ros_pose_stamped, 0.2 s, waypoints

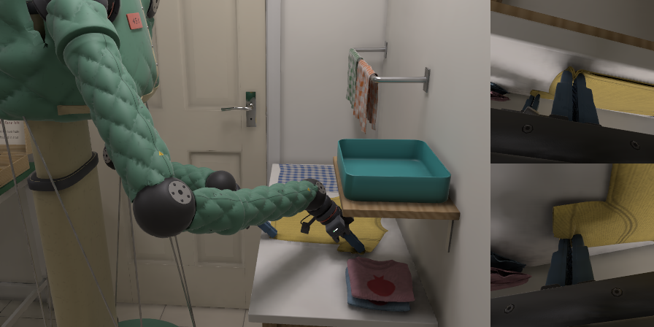R 769 -154 798, 67 -1 -74, 1 100 0, 3. L 524 -83 798, 71 0 -70, 1 100 0, 3. Base. Camera 585 -1347 1477, -10 93 -34, 99 10 -2
right_pose: {position: {x: 0.7687, y: -0.1535, z: 0.7977}, orientation: {x: 0.002, y: 0.933, z: -0.002, w: 0.361}}
right_gripper: {position: 0.0034}
left_pose: {position: {x: 0.5241, y: -0.0833, z: 0.7976}, orientation: {x: 0.004, y: 0.922, z: -0.001, w: 0.386}}
left_gripper: {position: 0.0030}
base: {forward: 0.0000, left: 0.0000, turn_left: 0.000}

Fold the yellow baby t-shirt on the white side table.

right_pose: {position: {x: 0.7688, y: -0.1517, z: 0.7961}, orientation: {x: 0.003, y: 0.933, z: -0.002, w: 0.359}}
right_gripper: {position: 0.0055}
left_pose: {position: {x: 0.5244, y: -0.0811, z: 0.7963}, orientation: {x: 0.004, y: 0.923, z: 0.000, w: 0.385}}
left_gripper: {position: 0.0029}
base: {forward: 0.0001, left: 0.0000, turn_left: 0.000}
